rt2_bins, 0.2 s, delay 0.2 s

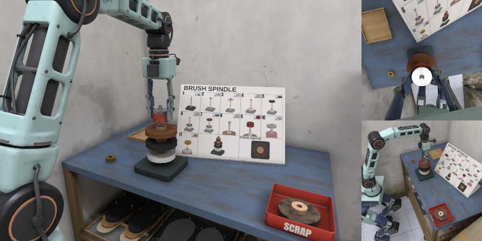R 475 217 209, 0 0 -100, 44 -90 0, 56. Base. Camera 22 -424 443, 61 72 -31, 76 -65 0

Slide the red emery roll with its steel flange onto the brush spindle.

0 128 128 128 128 128 128 122 128 128 128
